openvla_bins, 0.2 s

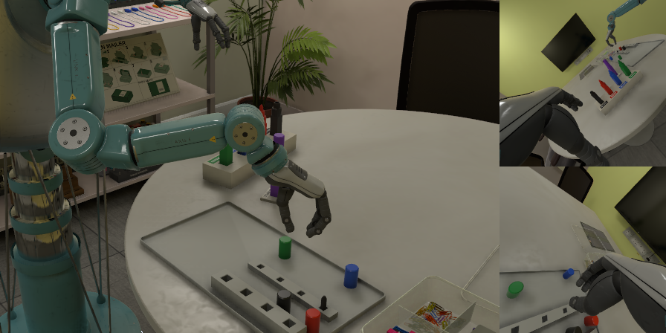R 93 109 1144, -2 89 45, 99 7 -8, 21, tips 16 29 125, 21 65 125, 4 64 125. L -116 -354 1839, 17 94 28, -73 -7 68, 96, tips 15 12 123, 21 -106 124, 4 -106 125. Base. Camera 747, 2 -89 -45

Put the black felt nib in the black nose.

145 160 107 128 140 134 56 128 128 128 128 128 128 128 128 128 128 128 128 128 128 128 255 128 128 128 128 128 128 128 128 128 128 128 128
